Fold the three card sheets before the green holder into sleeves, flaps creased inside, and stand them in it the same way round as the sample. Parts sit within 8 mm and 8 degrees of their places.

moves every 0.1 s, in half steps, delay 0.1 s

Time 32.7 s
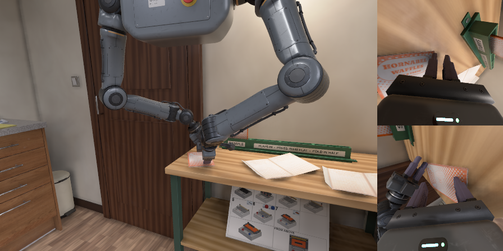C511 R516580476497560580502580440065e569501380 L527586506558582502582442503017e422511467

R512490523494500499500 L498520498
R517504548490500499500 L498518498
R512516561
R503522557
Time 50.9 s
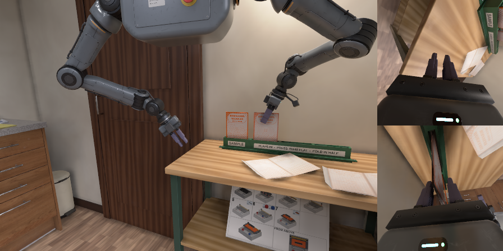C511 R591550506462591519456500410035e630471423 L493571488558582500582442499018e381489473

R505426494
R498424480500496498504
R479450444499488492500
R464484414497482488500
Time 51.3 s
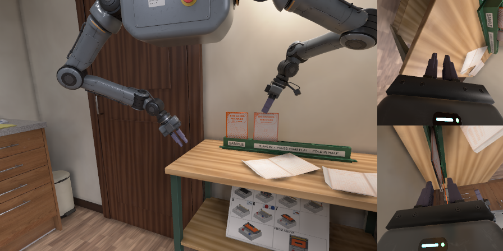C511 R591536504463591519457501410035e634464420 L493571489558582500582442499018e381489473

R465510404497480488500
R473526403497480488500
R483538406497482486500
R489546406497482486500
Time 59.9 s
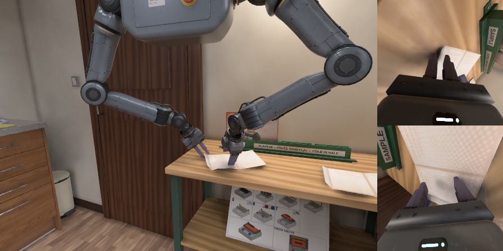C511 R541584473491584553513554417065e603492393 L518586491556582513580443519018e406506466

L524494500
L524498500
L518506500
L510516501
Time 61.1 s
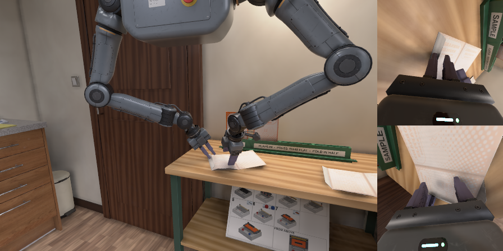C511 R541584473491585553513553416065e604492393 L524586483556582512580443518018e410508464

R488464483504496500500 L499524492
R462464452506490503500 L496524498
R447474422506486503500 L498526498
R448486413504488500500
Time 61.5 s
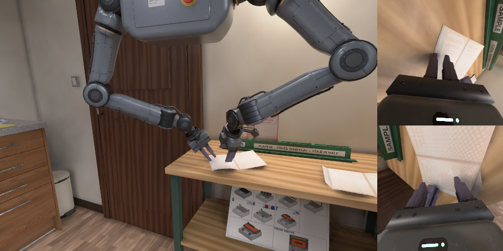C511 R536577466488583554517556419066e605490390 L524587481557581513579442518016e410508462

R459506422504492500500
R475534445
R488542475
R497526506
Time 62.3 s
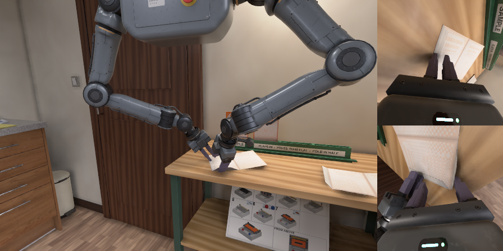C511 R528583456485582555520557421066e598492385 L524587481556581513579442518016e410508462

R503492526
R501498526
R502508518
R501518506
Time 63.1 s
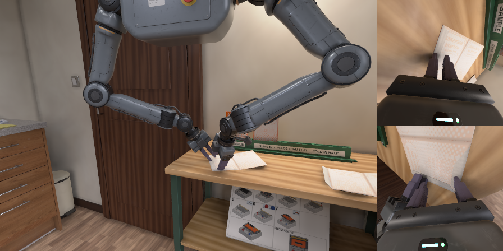C511 R528583461485582555521557420064e598493387 L524587481556582513580442518016e410508462

hold
hold
R502512502
R502496502
R520488502
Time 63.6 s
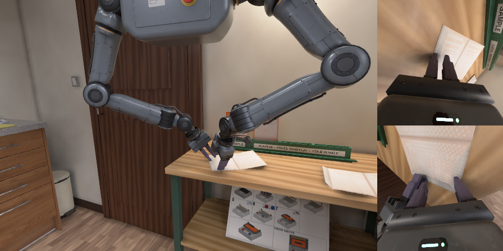C511 R528583461485583554521556420065e598494387 L524587481556582513579442518016e410508462

R552492501
R556504499
R530518499
R506522499
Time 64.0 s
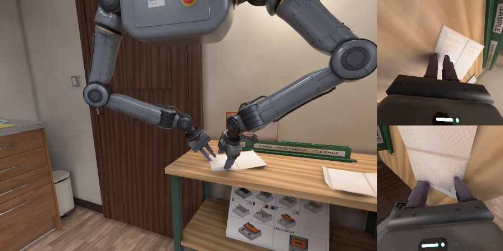C511 R535582462485582555521557421066e604490388 L524587481556582513579442518016e410508462

R504522498
R504524498
hold
hold
hold
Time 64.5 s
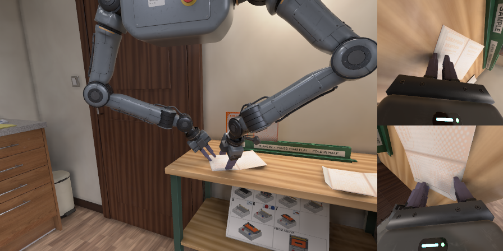C511 R536583462485582555520557420064e604489388 L524587481556582513579442518016e410508462

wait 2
R506506499 L498522498
R508474497 L498516498
R529458489508504499500 L498514498
R558466482518512502500
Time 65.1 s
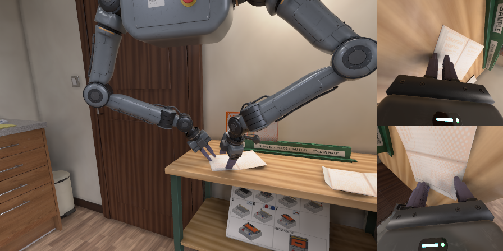C511 R537581462485582555520557420066e605488388 L524587481556582513579442518016e410508462

R579486474522516504500
R587494470524518502500e529458487
R587496470524518502500
R587496468524518502500
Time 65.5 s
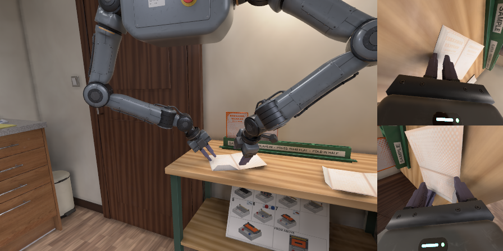C511 R552576457490573568511568428066e612479384 L525587481556582513580442518017e410508462

R579496472520516502500
R558496480516512502500
R535498487510508501500
R515500493504504500500
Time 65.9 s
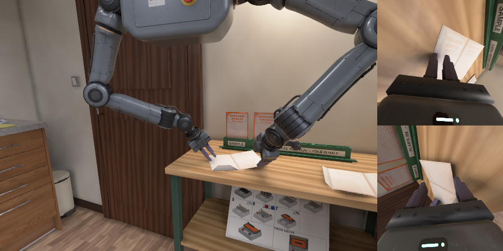C511 R569575452497562579502579438066e615474381 L525587481556582513580442518017e410508462

R504502498
hold
hold
hold
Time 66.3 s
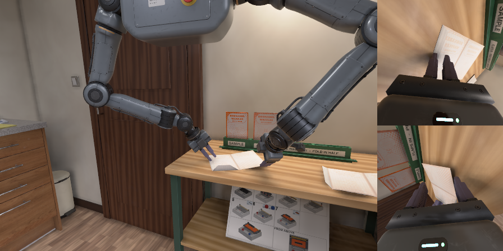C511 R571575451498560580501580440066e614474381 L525587481556582513580442518017e410508462

hold
R500502498
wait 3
R476502496494496499500
R448504495488492499500
R424504497484488498500
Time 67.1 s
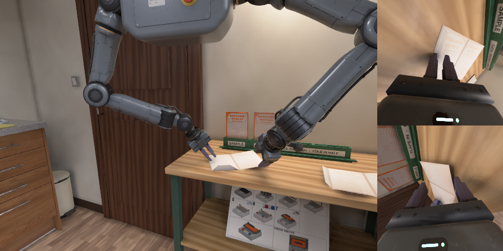C511 R567575451497563578502578437066e614474381 L525587481556582513580442518017e410508462

R410504495482486498500
R404504495480484496500
R404504495478484496500
R404504495478484498500
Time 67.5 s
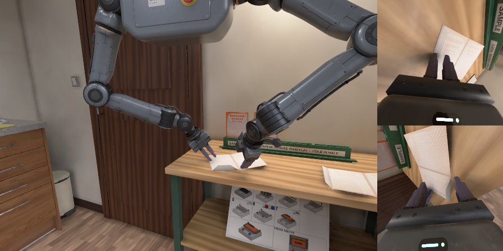C511 R547576450491573568511568428066e609479380 L525587481556582513580442518017e410508462

R408508495480484498500
R432524499486488499500
R457536504490492499500
R481530512
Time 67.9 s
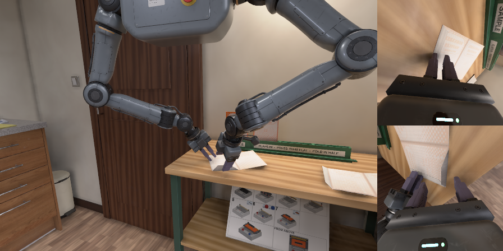C511 R530580450486581557520558421066e601487381 L525587481556582513579442518017e410508462

R496514522
R502502524
R502498524
R500494524
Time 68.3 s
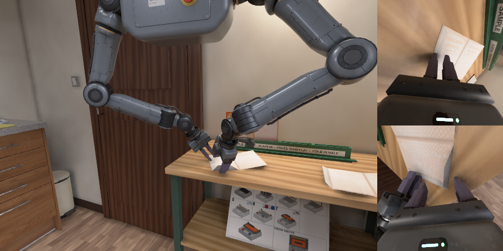C511 R528583454485582555521557421066e598491383 L525587481556582513579442518017e410508462

R500492522
R502496520
R502502520
R501514512
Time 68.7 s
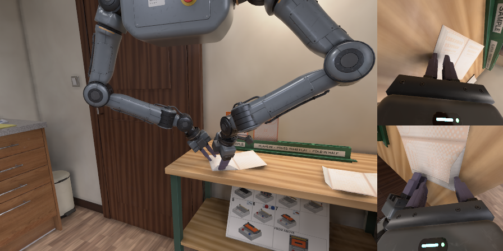C511 R528582459485582555521557421066e598492385 L525587481556582513579442518017e410508462

R500522504
R500522500
R500524500
R500524502
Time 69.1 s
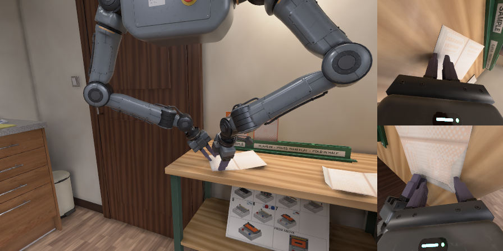C511 R528583460486583555521557420064e597493386 L525587481556582513580442518017e410508462

hold
hold
R500520502
R500506502e505502507
R504492500
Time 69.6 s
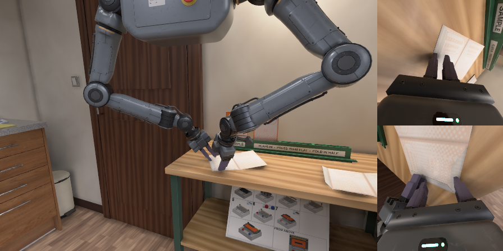C511 R528583460486583554521556420064e597493386 L525587481556582513580442518017e410508462

R532490501
R558498500
R546512499
R516522498
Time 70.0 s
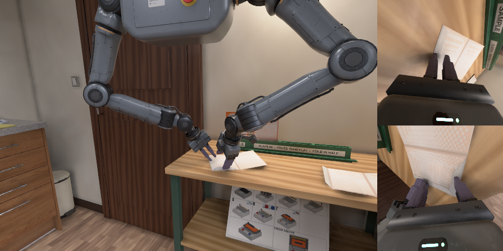C511 R535582461486582555521557420066e603490387 L525587481556582513579442518017e410508462

R504524498
R502526498
hold
hold
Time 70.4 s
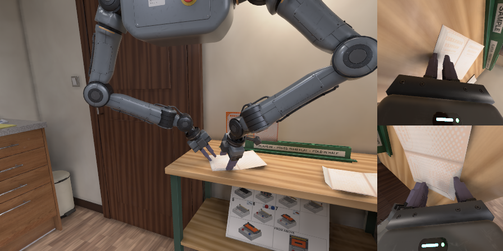C511 R536583460485582555520557420064e604489387 L525587481556582513580442518017e410508462

hold
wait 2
R504520500
R506492499
R515464495504502500500
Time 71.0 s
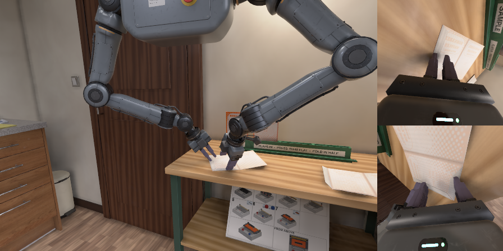C511 R536583460485583554521556420064e604489388 L525587481556582513580442518016e410508462

R544460486514508501500
R571476477522514504500
R585490470524518504500
R587494470524518502500
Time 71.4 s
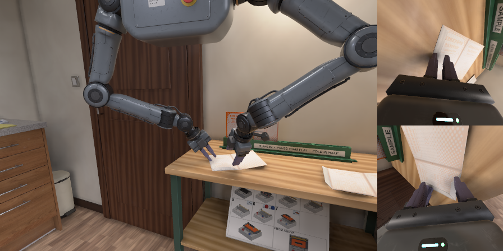C511 R545577458488578562515563424066e610482384 L525587481556582513579442518017e410508462

R585496470524518502500
R583496470522518502500
R569496477518514502500
R548498483514510501500
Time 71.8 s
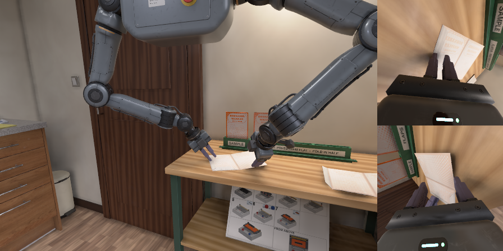C511 R564576452495565576504576435066e614475380 L525587481556582513579442518017e410508462

R525500490
hold
hold
hold
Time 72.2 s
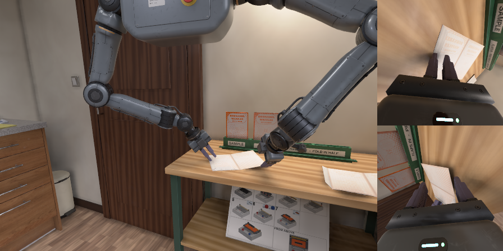C511 R571575450498560580501580440066e614473379 L525587481556582513579442518017e410508462

R506506501
R514512503
R518518506
R517520510
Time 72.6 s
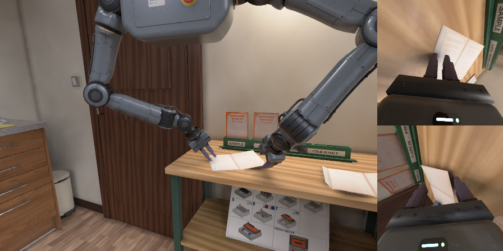C511 R573577450498560580501580440066e614474380 L525587481556582513579442518017e410508462

R511520515
R504518520
R498512522
R498504524
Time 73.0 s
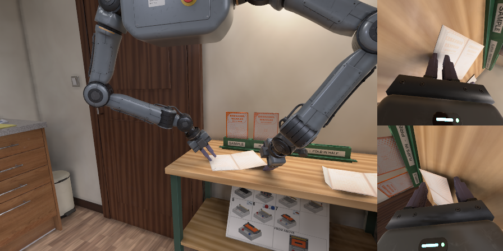C511 R575581454498561579501579439066e613476381 L525587481556582513579442518017e410508462

R497502532
R495500536
R490488525
R484472521
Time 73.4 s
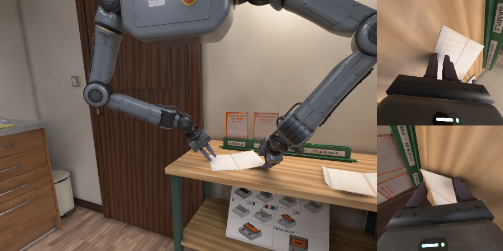C511 R574580459499561579501579439066e613477383 L525587481556582513579442518016e410508462

R479458512
R473452513
R465452511e506494501
R457454510
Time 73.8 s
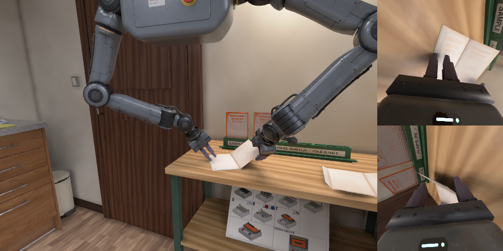C511 R568571462498561579501579439066e615475382 L525587481556581513579442518016e410508462

R447462509
R439474508
R437490504
R438504502
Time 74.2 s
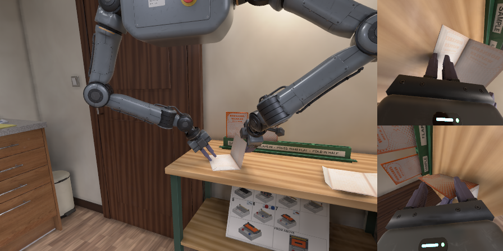C511 R556564464498561580501580439066e612477381 L525587481556581513579442518016e410508462

R446518499
R456526498
R468530499
R478528498 L494512497
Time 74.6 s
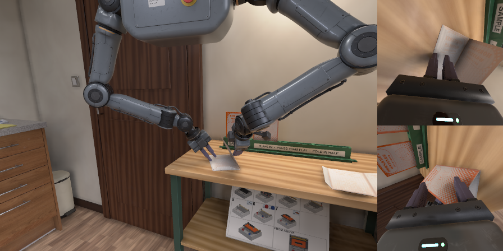C511 R545568464499560580501580440066e603485379 L525587481557581513579442518016e410508462

R486522497 L497502494
R492516497 L493492491
R494514499 L476484498500508502500
R496516502 L457478510500514500500
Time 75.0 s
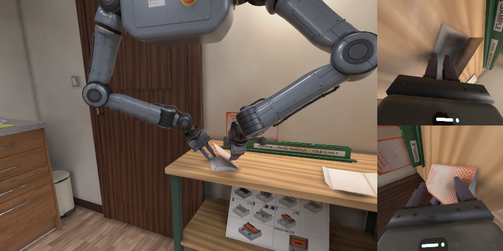C511 R543573463498561580501580439066e598488380 L524585479556582512580443518018e410508462

R496524502 L454472520500518500500
R498532500 L466468521500520500500
R502532500 L490464525500520500500e485488531
R504526500 L511466527500518500500
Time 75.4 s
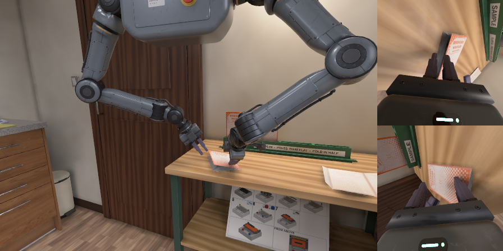C511 R542578464498560580501580440066e596490380 L515579483557582505582443506018e400503468

R504518500 L542480520
R502514500 L569496513
L590504509
L600506510
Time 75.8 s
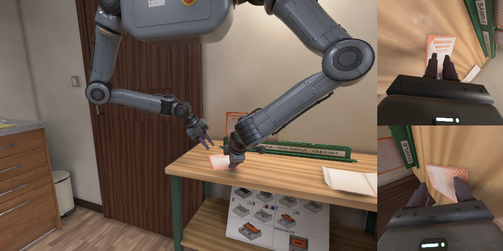C511 R542580464498560580500580440064e594492381 L526575487557582501582443501018e407506472

L602516506
L593524499
L569526497
R502510500 L543522496
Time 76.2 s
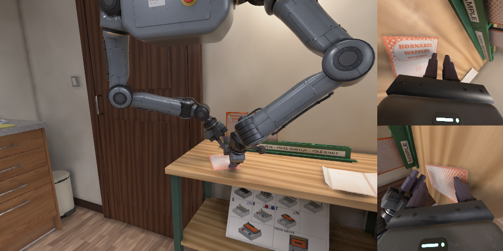C511 R542580464498560580500580440065e594492381 L547579488557582501582443502018e428511475

L518512498500500500500
hold
hold
hold
hold
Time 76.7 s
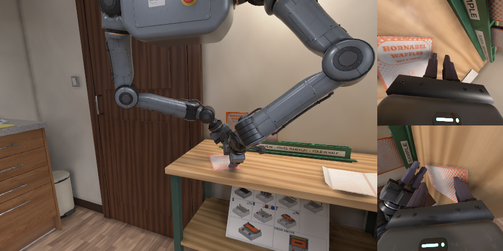C511 R542580464498560580500580440064e594492381 L551582488557582501582443501018e434511475

L504514500500498500500
L508528501
L506532501500498500500
L500530502
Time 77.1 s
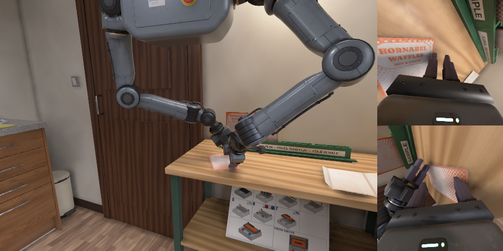C511 R542580464498560580500580440064e594492381 L552586488557582502582443502018e436511475

L498524500
hold
L500506500
L500490504
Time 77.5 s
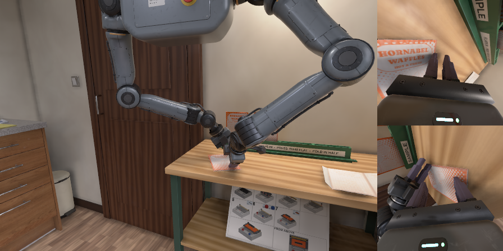C511 R542581464498560580500580440064e594492381 L552586488557582502582443502017e437511475

L498490524
L498498544e505498511
L498512536
R502508500500500500463 L499524510
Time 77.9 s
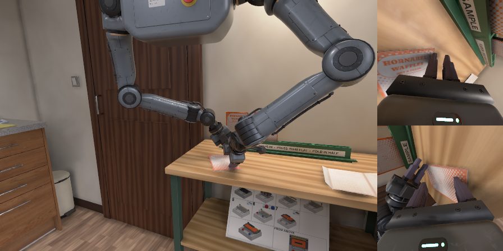C511 R542581464498560580500580440065e595492381 L552586494557582502582443503018e437511476

R502496500 L500524500
R504484504 L500524500
R510490521494498499500 L500522500
R516504542490496499500 L500518500
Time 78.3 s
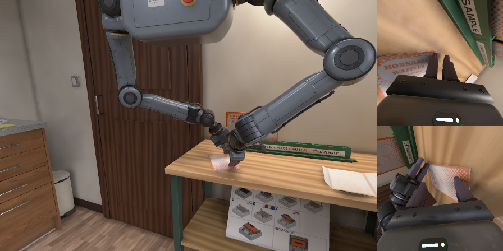C511 R542579464498561579500579439062e595491381 L552587494557582502582443503016e438511477

R512516557
R503524557
R498526536498500500500
R501526512e492512517 L498516500
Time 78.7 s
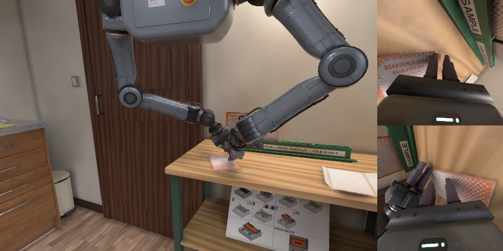C511 R544583476497564577502577436028e596494387 L552587494557582502582443503017e438511477

R502518498e497506510 L498498500
L488480499
L456474494
L423476488
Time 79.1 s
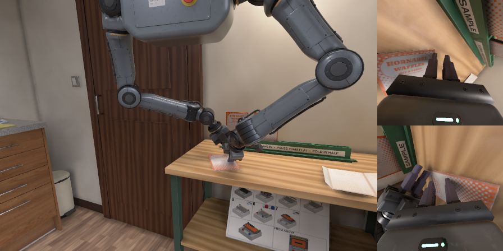C511 R544584477497564577501577436026e595496389 L550584494557582502582443503018e436511477

L403480484
L401480480500500498526
L407482469500500496500
L414484453501498492500e405472465
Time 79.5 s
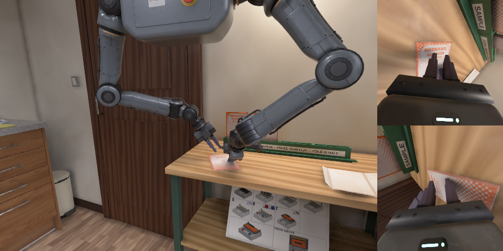C511 R544584477497564577501577436026e595495389 L530579490558582502582442503018e416508474

L432488435502494482500
L447492424505490472500
L458494416507488467500
L465494410509488467500
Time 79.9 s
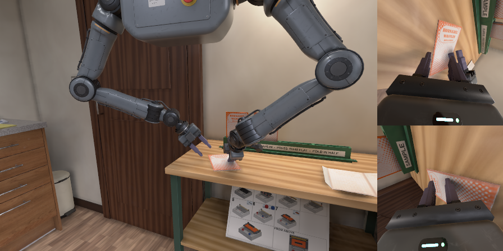C511 R544584477497564577501577436026e595495389 L516576475569572507572430505044e397502464

L465496408509488467500
R500510496 L465494408507488467500
R493510487496500500500 L463494408507488469500
R482512474492500499500 L465494408507488467500
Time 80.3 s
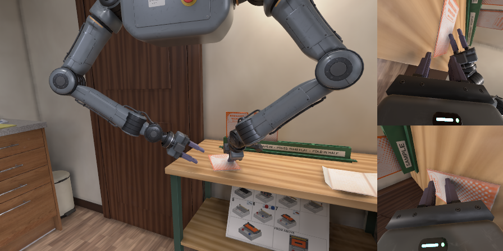C511 R544584477497564577502577436026e595495389 L508575455584552518552415506044e388496449

R468512455486500499500 L465496408507490467500
R458514440482500500500 L465498408505490466500
R452514433480498500500 L472508421505488466500
R452514433480498500500 L478522436507488467500
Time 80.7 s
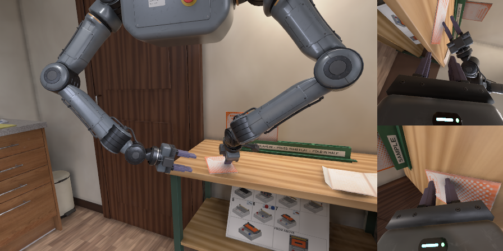C511 R538585469498570571502571430026e593495386 L501575436592528528528404505044e390494437

R456514437480500500500 L490540461507490469500
R459512444482500500500 L500556484507492473500e607536458
R465512450484498500500 L504556496504492478500
R472512459486498501500 L502546498502494484500
